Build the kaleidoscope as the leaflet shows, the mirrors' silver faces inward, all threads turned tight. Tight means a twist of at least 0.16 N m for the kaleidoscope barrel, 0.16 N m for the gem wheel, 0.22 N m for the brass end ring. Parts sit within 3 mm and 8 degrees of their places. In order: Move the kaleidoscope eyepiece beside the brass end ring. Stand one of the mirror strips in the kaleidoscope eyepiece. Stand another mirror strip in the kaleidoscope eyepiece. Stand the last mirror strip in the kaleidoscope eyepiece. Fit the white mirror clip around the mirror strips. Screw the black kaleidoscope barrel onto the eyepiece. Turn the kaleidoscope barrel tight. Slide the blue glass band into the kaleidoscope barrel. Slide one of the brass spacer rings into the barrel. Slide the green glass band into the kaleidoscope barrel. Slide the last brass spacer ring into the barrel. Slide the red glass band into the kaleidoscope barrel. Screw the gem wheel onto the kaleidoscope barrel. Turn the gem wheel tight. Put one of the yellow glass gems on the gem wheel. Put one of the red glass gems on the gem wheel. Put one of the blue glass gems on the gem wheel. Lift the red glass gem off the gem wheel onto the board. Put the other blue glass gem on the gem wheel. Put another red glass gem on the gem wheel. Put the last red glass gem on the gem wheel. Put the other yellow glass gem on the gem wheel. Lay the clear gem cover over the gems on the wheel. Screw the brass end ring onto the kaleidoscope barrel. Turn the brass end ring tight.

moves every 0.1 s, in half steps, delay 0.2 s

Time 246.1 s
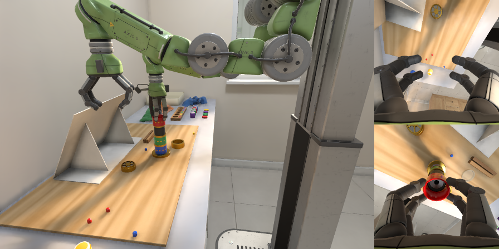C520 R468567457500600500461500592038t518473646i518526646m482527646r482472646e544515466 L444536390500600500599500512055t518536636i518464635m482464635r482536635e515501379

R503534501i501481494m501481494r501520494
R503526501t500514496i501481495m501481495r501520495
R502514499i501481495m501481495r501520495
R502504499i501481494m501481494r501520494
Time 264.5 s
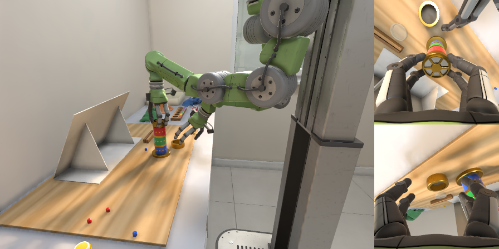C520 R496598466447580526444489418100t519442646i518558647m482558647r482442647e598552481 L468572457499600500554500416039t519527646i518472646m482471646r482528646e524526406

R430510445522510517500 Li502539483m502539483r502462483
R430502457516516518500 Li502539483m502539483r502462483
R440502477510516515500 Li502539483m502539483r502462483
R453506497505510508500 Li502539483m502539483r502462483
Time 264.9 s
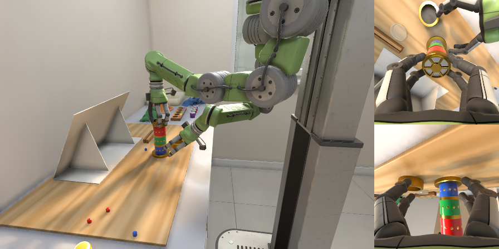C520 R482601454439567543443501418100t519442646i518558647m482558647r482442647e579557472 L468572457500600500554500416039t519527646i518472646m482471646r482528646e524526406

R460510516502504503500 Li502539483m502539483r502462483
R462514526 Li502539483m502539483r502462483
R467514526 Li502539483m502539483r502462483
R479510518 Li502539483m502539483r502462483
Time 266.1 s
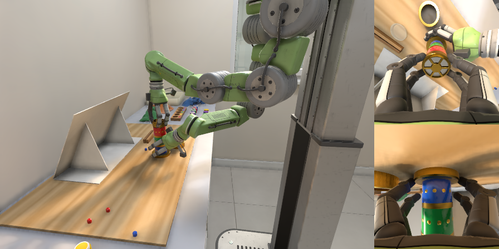C520 R466605458438561549438500422085t518447647i518548647m482545647r482456647e571558467 L468572457500600500554500416039t519527646i518472646m482471646r482528646e524526406

Rt500534495i500453488m500457487r500543486 Li502539482m502539483r503462483
R503502501t500534494i500450486m500463486r500537486 Li502539483m503539483r503462483
Rt500526497i500459491m500482495r500519494 Li502539483m503539483r503462483
Rt500518499i500470496m500492499r500508499 Li503539483m503539483r503462483
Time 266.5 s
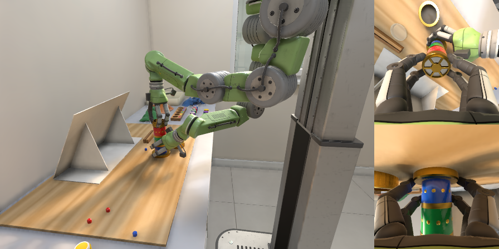C520 R466605458438561549438500422078t519452646i518547646m482524644r482475644e571558467 L468572457500600500554500416039t519527646i518472646m482471646r482528646e524526406

Rt500510500i500480499m500502501r500499501 Li503539482m503539483r503462483
Rt500506500i500486499m500507501r500494501 Li503539482m503539483r503462483
Rt500503500i500490500m500510501r500491501 Li503539482m503539483r503462483
Rt499500500i500494500m500511501r500490501 L502504496500514500500t499470487i502543478m502543479r502458479
Ri500495500 L502504496500540500500i502544478m502544478r502457479
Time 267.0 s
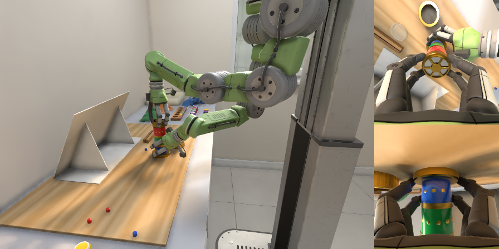C520 R466605458438561549438500422080t519451646i518547647m482531646r482470646e571558467 L468572457500600500554500416039t519527646i518472646m482471646r482528646e524526406

Rt500505501i500489500m500499500r500501500 L502504496500570500500i502544477m502544478r502457478
Rt500513500i500478498m500486498r500514498 L502504496500594500500i502544477m502544478r502457478
Rt500523498i500464494m500472493r500527493 L502504496498608501500i502544478m502544478r502457479
Rt500524497i500461492m500474492r500526492 L502504496498612501500t499470487i502544477m502544478r502457478
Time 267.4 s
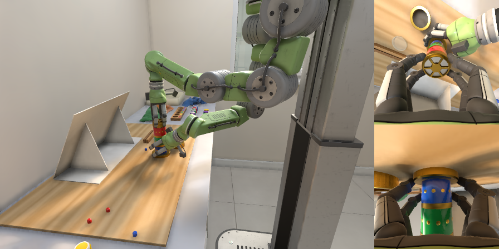C520 R466605458438561549438500422080t518451647i518547647m482532646r482469646e571558467 L468572457500600501509501400039t519527646i518472646m482471646r482527646e524524405

Rt500518499i500469496m500490498r500511497 L502504496499612498500i502544478m502544478r502457478
Rt500511500i500479498m500500501r500501500 L502504496499612498500i502544478m502544478r502457478
Rt500507500i500485499m500506501r500495501e500498500 L502504496500612500500i502544477m502544478r502457478e502476499
Rt500504500i500489500m500509501r500492501 L503504498500612500500i502544477m502544478r502457478
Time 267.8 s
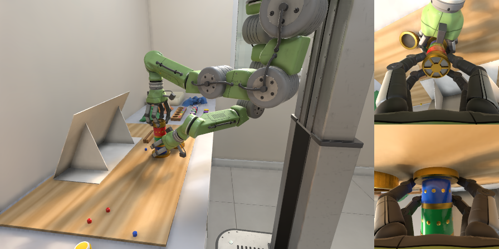C520 R466605458438561549438500422079t518452647i518547647m482526645r482475645e571558467 L468572457500600500432500426039t519527646i518472646m482471646r482527646e524520405

Rt500501500i500492500m500510501r500490501 L503504498500612500500i502544477m502544478r502457478
Rt500500501i500495500m500509501r500491501 L503504498500614500500i502544478m502544478r502457478
Rt500504500i500490500m500501500r500499500 L503504498500614500500i502544478m502544478r502457478
Rt500511500i500481499m500490498r500510498 L503504498500612500500i502544478m502544478r502457478e500494500
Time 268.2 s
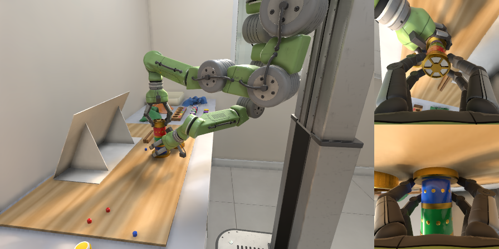C520 R466605458438561549438500422082t518450647i518547647m482536646r482465646e571558467 L468572457500600500400500502039t519527646i518472646m482471646r482528646e525516405

Rt500520498i500468495m500476494r500524494 L503504498500612500500i502544478m502544478r502457478e500504500
Rt500524497i500462492m500474492r500526492 L503504498500614500500i502544478m502544478r502457478
Rt500519498i500469495m500489497r500512497e500500500 L503504498500614500500i502544478m502544478r502457478e500506500
Rt500512500i500478498m500499500r500502500 L503504498500612500500i502544478m502544478r502457478
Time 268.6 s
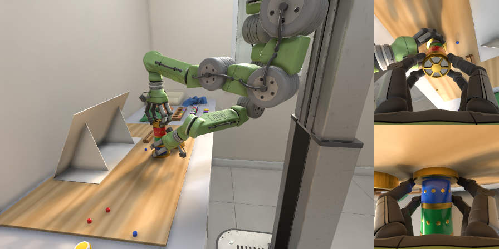C520 R466605458438561549438500422079t518452647i518547646m482525644r482475644e571558467 L468572457500600500434500575039t519527646i518472646m482471646r482528646e525514405

Rt500508500i500484499m500505501r500496501e500498500 L503504498500612500500i502544478m502544478r502457478e500504500
Rt500504501i500489500m500508502r500492502 L503504498500612500500i502544478m502544478r503457478
Rt500502500i500492500m500510501r500491501e500498500 L502504496500612500500i502544478m502544478r503457478e502504499
Rt500501500i500494500m500509501r500492501 L502504496500614500500i503544478m502544478r503457478e500508500
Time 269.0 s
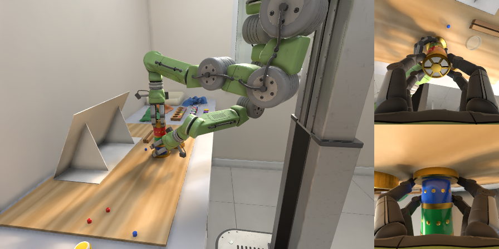C520 R466605458438561549438500422080t518451647i518547646m482529645r482471646e571558467 L468572457500600500512500599039t519527646i518472646m482471646r482528646e525515405

Rt500504500i500490500m500501500r500499500 L502504496500602500500i503544478m503544478r503457478
Rt500510500i500481499m500490499r500510498 L502504496500584500500i503544478m503544478r503457478
Rt500519499i500469496m500478495r500522495 L502504496500556500500t499484495i502525492m502525492r502476492
Rt500521498i500465494m500478494r500522494 L502500496500526500500t500501500i500501500m500501500r500499500
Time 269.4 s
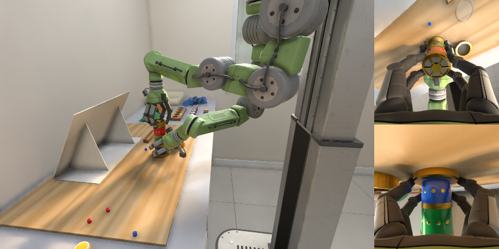C520 R466605458438561549438500422081t518451647i518547646m482533646r482468646e571558467 L468572457500600500576500565039t519527646i518472646m482471646r482528646e525514405

Rt500516499i500473497m500492498r500509498 Li500499500m500499500r500501500
Rt500510500i500481499m500501501r500499500 L503500498t500501500i500499500m500499500
Rt500506500i500486499m500506501r500494501 L503500498499486498500t500501500i500499500m500499500r500501500
Rt500503500i500490500m500509501r500491501 L502500496500460500500t500502500i500498500m500498500r500501500
